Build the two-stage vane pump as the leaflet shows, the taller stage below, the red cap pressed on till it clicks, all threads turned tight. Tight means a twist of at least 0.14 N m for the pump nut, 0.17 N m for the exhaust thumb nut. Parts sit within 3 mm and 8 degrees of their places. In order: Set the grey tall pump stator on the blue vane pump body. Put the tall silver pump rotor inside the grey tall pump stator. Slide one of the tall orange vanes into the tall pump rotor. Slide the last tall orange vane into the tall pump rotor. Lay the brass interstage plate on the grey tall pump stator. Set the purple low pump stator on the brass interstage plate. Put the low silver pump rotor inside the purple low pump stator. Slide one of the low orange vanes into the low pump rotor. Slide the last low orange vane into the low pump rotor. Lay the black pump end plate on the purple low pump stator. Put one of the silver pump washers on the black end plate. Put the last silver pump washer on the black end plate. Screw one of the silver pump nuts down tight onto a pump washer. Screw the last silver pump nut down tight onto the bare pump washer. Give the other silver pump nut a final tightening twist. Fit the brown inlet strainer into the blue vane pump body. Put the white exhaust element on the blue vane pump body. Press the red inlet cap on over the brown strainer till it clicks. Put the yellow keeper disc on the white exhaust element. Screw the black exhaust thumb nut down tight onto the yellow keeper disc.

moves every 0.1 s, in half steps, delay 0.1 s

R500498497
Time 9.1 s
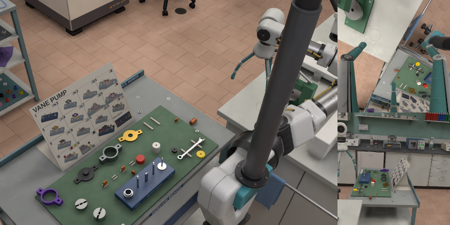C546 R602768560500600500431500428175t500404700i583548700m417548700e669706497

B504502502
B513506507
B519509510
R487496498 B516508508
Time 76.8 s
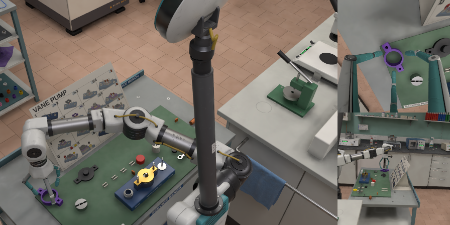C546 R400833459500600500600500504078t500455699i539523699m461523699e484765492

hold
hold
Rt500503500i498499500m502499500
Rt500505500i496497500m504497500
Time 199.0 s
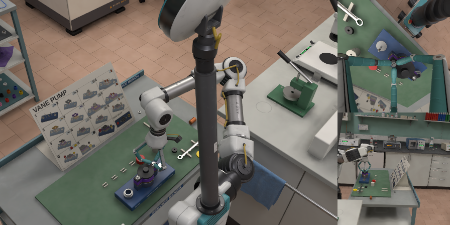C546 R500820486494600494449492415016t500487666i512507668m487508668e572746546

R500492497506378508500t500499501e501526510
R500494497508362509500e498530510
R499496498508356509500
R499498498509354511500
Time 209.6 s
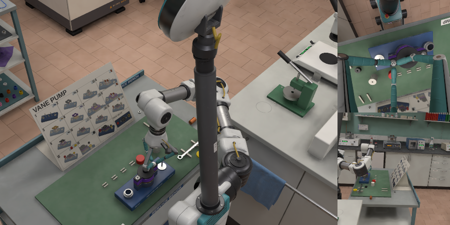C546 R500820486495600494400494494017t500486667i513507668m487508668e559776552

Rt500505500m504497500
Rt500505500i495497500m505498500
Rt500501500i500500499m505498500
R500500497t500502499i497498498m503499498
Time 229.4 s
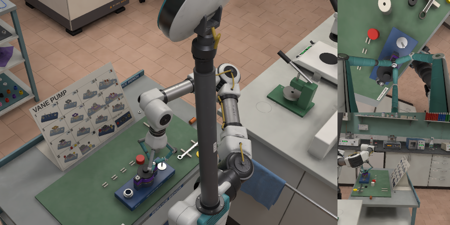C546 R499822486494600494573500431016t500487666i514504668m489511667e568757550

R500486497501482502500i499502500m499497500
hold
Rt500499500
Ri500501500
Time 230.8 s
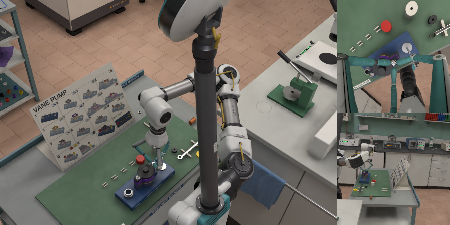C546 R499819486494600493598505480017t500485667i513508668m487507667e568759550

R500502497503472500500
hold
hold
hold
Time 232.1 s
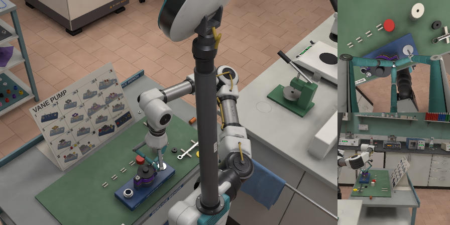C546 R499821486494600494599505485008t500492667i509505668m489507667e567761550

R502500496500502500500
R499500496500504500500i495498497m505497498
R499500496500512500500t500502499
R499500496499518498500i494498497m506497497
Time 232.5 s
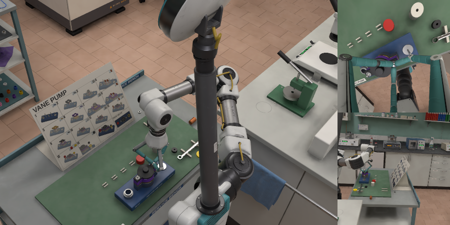C546 R500821486494600494599505484007t500492666i509504667m490506667e567761550

R499500496499524498500t500503498i493497497m507496497e511498501
R499500498499526498500
R499500498499526498500t500505498i491497496m508495496
R497500497499526498500t500505497i490497495m509494495
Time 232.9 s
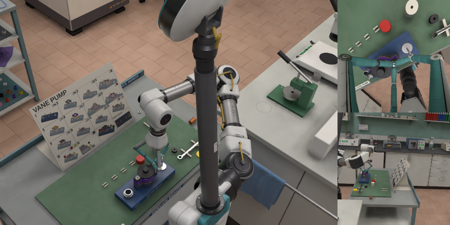C546 R500821486494600494596504472008t500492666i510504667m490506667e567760550

R497500497499528498500t500506496i489496494
R500500497499528498500i488496494m510492494
R500500497499528498500
R499500498499528498500t500508496i486496493m511490493
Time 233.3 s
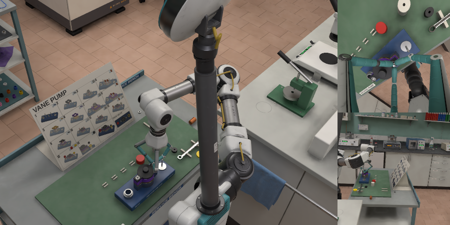C546 R500821486494600494591503458009t500492666i510503667m490507667e568759550

R497500497499528498500
R497500497497528497500t500509495i484496492m512489492
R497500497497528497500t500510494i483496491m513488491e509492498
R499500498499528498500i482496490m513487490
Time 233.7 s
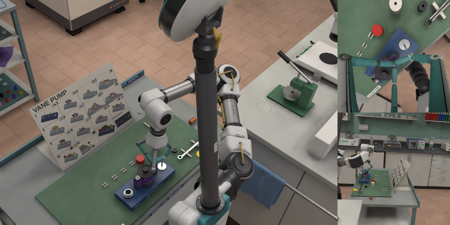C546 R500821486494600494583501445009t500492666i511503667m491508667e568759550

R500500497499528498500t500511494i481496490m514486490
R499500496499526498500t500511493i480497489m514485488
hold
Rt500512492i478497488m516484487
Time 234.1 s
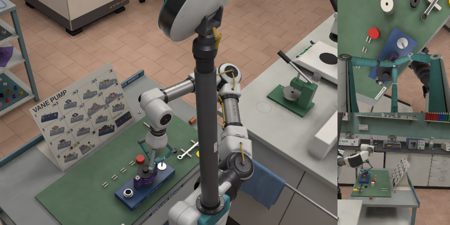C546 R500821486494600494575500433009t500492665i511502667m490509667e569757550

hold
Rt500513492i476497487m517482486
R499500496500502500500
Rt500514491i474497486m518481485
hold
Rt500508496i487497494m510490493
Rt500499500i499500500m501500500
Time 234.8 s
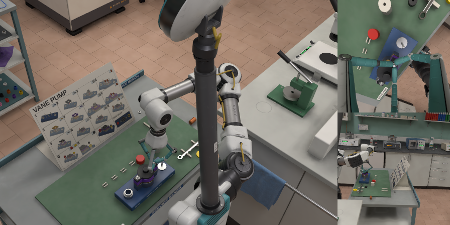C546 R500821486494600493573500431009t500492665i511502667m490508667e569757549

Ri501500500m500501500
Rt500498500i501501500m499501500
Rt500497500i502502500m497501500
Rm497501500
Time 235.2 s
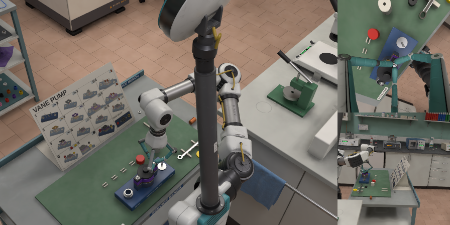C546 R499822486494600493572500431011t500491665i512502667m490509667e569757549

R500498497t500498500m499500500
Rt500498501i501502500
R500494497502494499500i500503500m500499500
R500488497503486500500t500498501i499503500m499498500
R500486497501482502500t500498501
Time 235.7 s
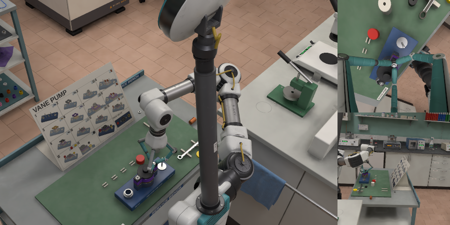C546 R499822486494600493573500432016t500487666i514505667m488509667e569757549

hold
Rt500499501
hold
hold
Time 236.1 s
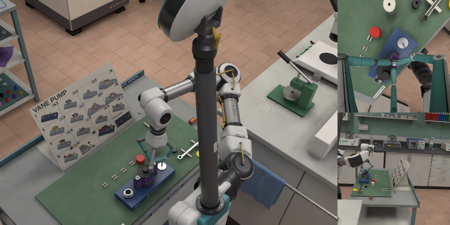C546 R499820486494600493578501437017t500485667i513507667m487507667e569757549

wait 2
R500498497500494500500
R500494497503468503500
R500492497505436503500
R500494497507412505500
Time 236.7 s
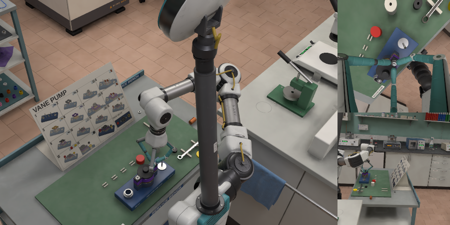C546 R500820486494600493581501441017t500485667i513507667m487507667e569757550

R500496497507406505500e501522507
R500500497504422505500
R500502497503448503500
R500502497501472502500
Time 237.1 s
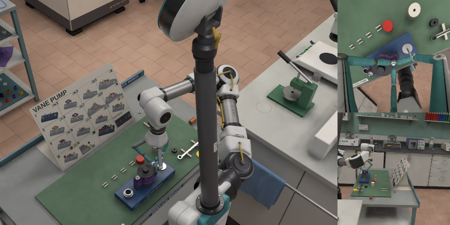C546 R500819486494600494599505485017t500485667i513507667m487507667e567759550

R499502498501488502500
R500500497
hold
hold
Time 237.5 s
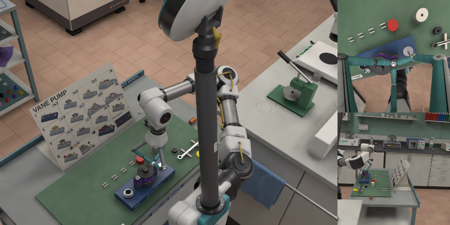C546 R500820486494600494600506497017t500485667i513507667m487507667e567761550

R500504497500510500500
R500510497499520498500t500503500i497499500m502499500
R500510497499520498500t500505500i495498500m504498500
Rt500505500
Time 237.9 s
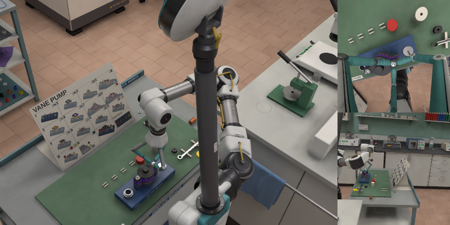C546 R500821486494600494600506493016t500486667i512507667m488507667e567761550

Rt500505500i496498500m500500501
Rt500501500i499500500m500499500
Rt500503497i495497497m505497497
Rt500504497i495497497m506496497
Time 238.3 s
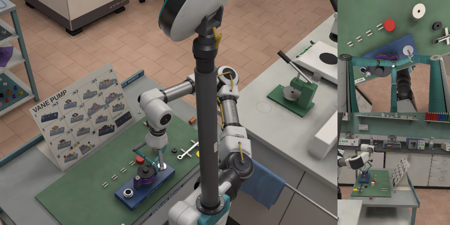C546 R500821486494600494599505487009t500490668i509505668m489507667e567761550

R499500496500502500500
R499500496500504500500
R499500496500510500500t500503499i494497496m506496497
R499500496499516498500t500504499i493496496m507496497
R499500496499522498500
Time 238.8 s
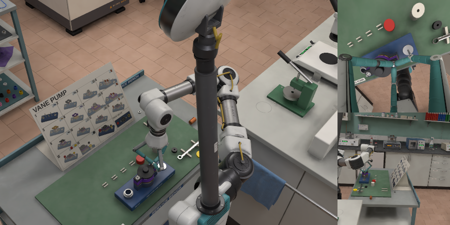C546 R500821486494600494599505485007t500492666i509505667m490506667e567761550

R499500496499524498500t500505498i491495495m508495496
R500500497500526497500t500506497i490495494m509494495e511494501
R499500498500526497500i488495494m509493495
R499500498499526498500t500507496i487495493m509492494
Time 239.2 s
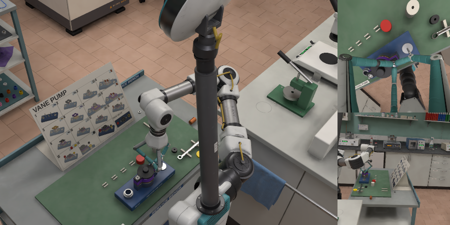C546 R500821486494600494596504473008t500492666i510504668m491507667e568760550

R499500498499524498500i486495492m510491493
R500500497499526498500t500508495m511490493
R499500496499526498500t500509495i485494491m512489492
R497500497499526498500i483495491
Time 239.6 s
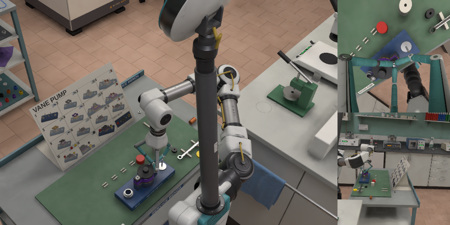C546 R500821486494600494592503461008t500492666i510504668m491508667e568759550

R499500498499526498500t500510494i482495490m512488491
R499500498499526498500t500511493i481495489m513487490
R500500497499526498500
R500500497499526498500t500512493i479495488m514484489
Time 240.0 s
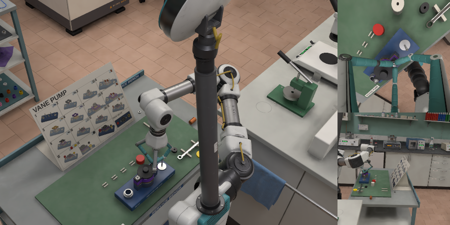C546 R500821486494600494586502448009t500492666i511503668m491509667e568758550

R499500496499526498500
R499500496499526498500t500513492i477495487m514482488
R499500496499524498500i476495486m515481487
R499500496499518498500t500514491i475495485
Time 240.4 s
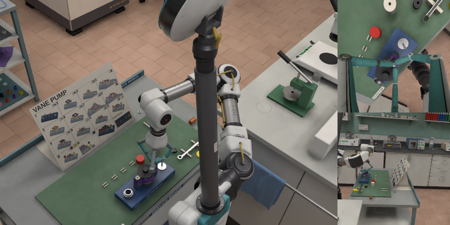C546 R500821486494600494578501437009t500492666i511502668m492510667e568758550

Rt500515491m515479486
Rt500515490i474496484m516478485
Rt500516490i473496483
Ri472496483m517477484
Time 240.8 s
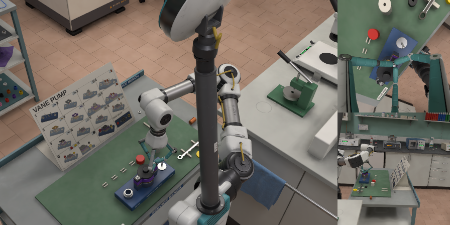C546 R500821486494600494573500431009t500492665i511502668m492510667e568758550

Rt500517489i471496482m517476483
Rt500509495i485496492m511489493
Rt500499500i499500500m501500500
Ri501500500m499500500
Rt500498500i501501500m498501500
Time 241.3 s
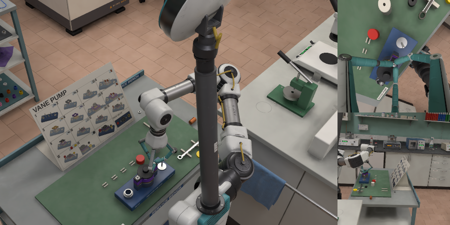C546 R500821486494600494572500431009t500492665i511501668m492511667e568758550

Rt500497500i502502500m497501500
Rt500497500i502502500
Rt500498500
Rt500498501i501502500m499499500
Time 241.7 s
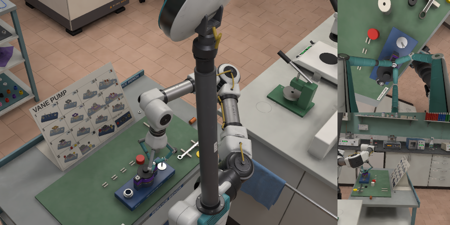C546 R499822486494600494572500431015t500488665i514504668m489512667e568758550

R500494497500494500500t500498502i500503500m499497501
R502488499501486502500m499497500e509496498
R500486500501482502500t500499501i499502500m499498500
Rm499499500
R500494497t500499500m499499500
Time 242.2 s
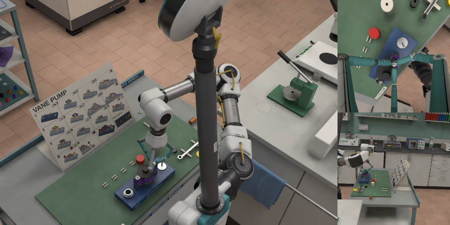C546 R499821486494600494576500435017t500486667i514507668m488508668e568757550

hold
hold
hold
R500498497500494500500
R500496497501468502500
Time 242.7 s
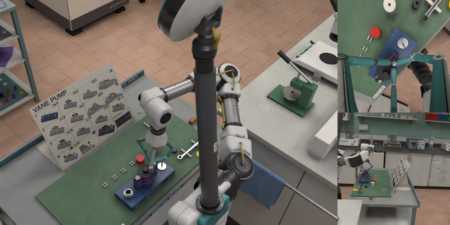C546 R500820486494600494578501437017t500485667i513507668m487507668e569757550

R500494497505436503500
R500494497507412505500
R499496496505406506500e498520504
R500500497504424505500
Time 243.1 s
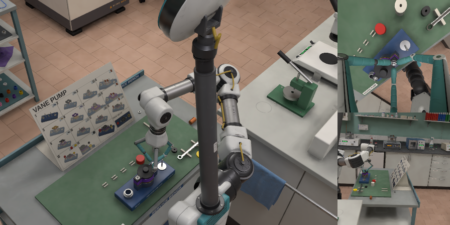C546 R500820486494600494592503461017t500485667i513507668m487507668e568758550

R500502497503450503500
R500502497503474503500
hold
hold
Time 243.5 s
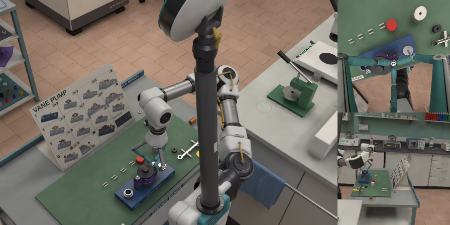C546 R500820486494600494600505494017t500485667i513507668m487507668e567760550

hold
hold
R500498497501464502500
R500498497504428505500
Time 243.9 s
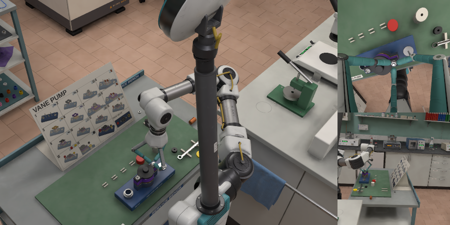C546 R499820486494600494600506497017t500485667i513507668m487507668e567760550

R500498497507400505500e497524505
R500498497508390506500
R500498497508386506500e498520504
R499500496506390508500
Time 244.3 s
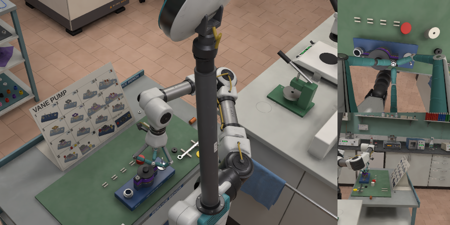C546 R500820486494600494587508548017t500485667i513507668m487507668e566763551

R500504497504420505500
R499510496t500502500i497499499m502499500
R500508497501482502500t500505500i495497499m504497500
Rm504497500
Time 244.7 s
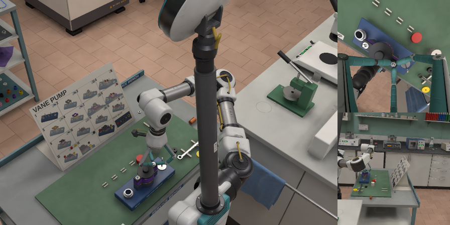C546 R499821486494600494560508579014t500487667i512507668m488507668e565766551

Rt500505500i496498500m501500500
R500500497t500499500i496498500
Rt500503497i495498497m506497496
Rm506496497
R500500494500502500500
R499500496500504500500t500503499i496498498
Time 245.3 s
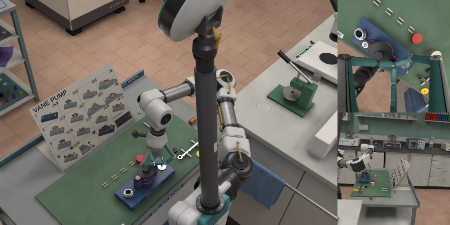C546 R499821486494600494559509580007t500491666i508504667m490506667e565766551

R499500496499512498500i495497497m506496497
R499500496499518498500t500504499i494497497m507496497
R499500496499522498500t500505498m508495496
R499500496500524497500i492496496
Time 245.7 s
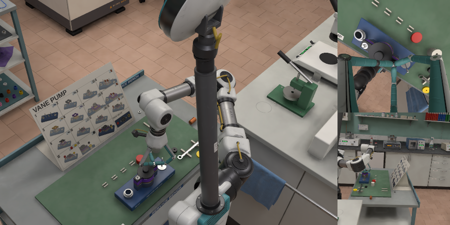C546 R500821486494600493563509577007t500491666i508504667m490506667e565766551

R500500497500524497500t500506497i491495495m509493495
R500500497499524498500
R500500497499526498500t500507496i489495494m510492494
R497500497499526498500
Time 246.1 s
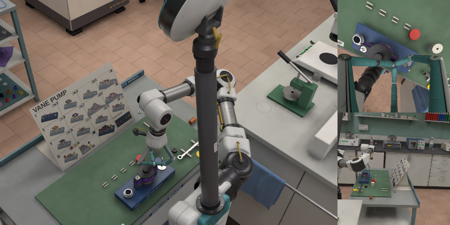C546 R500821486494600494572508569008t500491666i509504667m491507667e565766551

R497500497499526498500t500509495i486495493m510491493
R497500497499526498500i486495492m511490492e510496499
R497500497499526498500t500510494i485495491m512489491
R499500496499526498500
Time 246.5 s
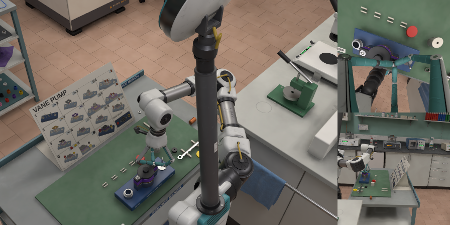C546 R500821486494600493581509559008t500491666i510504667m491508667e565765551

R499500496499526498500t500511493i483495490m513487490
R499500498499526498500
R499500498499526498500t500512493i481495489m513485489
R497500497499524498500t500513492i480495488m514484488
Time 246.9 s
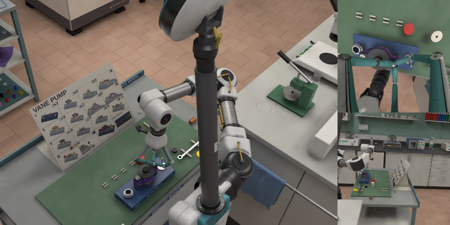C546 R500821486494600493588508547009t500491666i511503667m492509667e566764551

R497500497500518497500
Rt500514491i479494488m515482487
hold
Rt500515490i478493487m515480486
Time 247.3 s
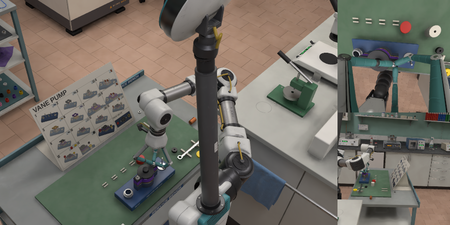C546 R500821486495600493592507538009t500491666i510504667m492509667e566764551

Rt500516490i477492487m516480485
hold
Rt500509495i488494494m509490493
Rt500500499i500498500m501500500
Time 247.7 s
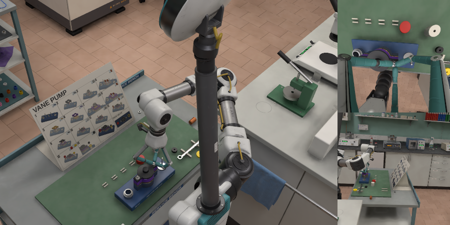C546 R500821486495600494593507537009t500491666i508506666m492509667e565764551

Rt500499500i501499500m499500500
Rt500498500i502500500m498501500
R499500496t500497500i503500500
Rt500497500i502501500m498501500
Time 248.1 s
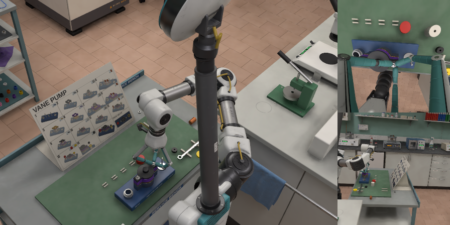C546 R499822486495600494593507537011t500489666i510506666m491510668e565764551

Rt500499500
Ri501501501m498500500
R500496497501484502500t500499501m498498500
R500496497504454505500m499497500
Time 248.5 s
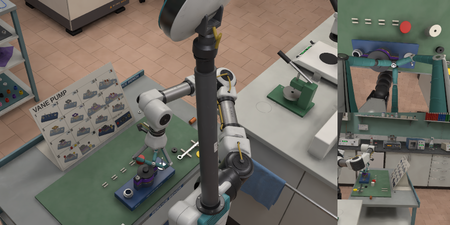C546 R499822486495600494593507537015t500487666i512507667m489510668e565764551

R500496497505426506500t500499501i501500500m499498500e508512503
R500496497505410506500t500499501
R500498497504420505500
R500498497503448503500m500499500
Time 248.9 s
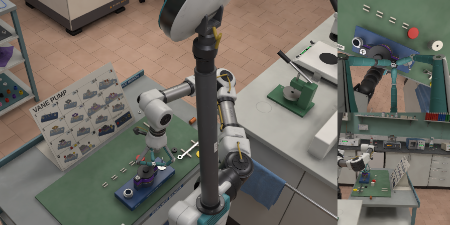C546 R499821486494600494571508569016t500486667i512507667m488508668e565765551

hold
hold
hold
hold
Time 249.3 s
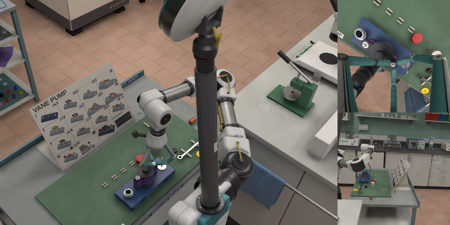C546 R499821486494600494559508580016t500486667i513507667m488507668e565766551

R499502496500494500500
R499504496500488500500t500503500i498499500m503499500
R499504496501488502500t500505500i496498500m504497500
Rt500505500i496498500m504497500
R500500497t500499500i496498500m500500499
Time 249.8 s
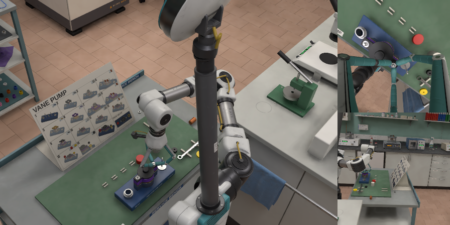C546 R499822486494600493555509583012t500488667i511506667m489506668e564767551

Rt500503498i496498498m504497498
Rt500511493i488493492m513493492
Rt500514491i486492489m517491489
Ri486492490
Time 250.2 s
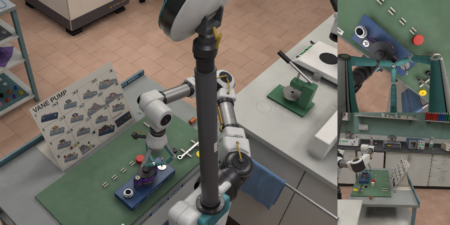C546 R499822486494600494554509584007t500492665i509505667m490506667e565767551

Rt500511494i483490488m518489487
R500498497500502500500t500510496i484491489m517489489
R500498497499504498500t500511494i482490487m519488487
R500500497499512498500t500513493i480489485m521487485
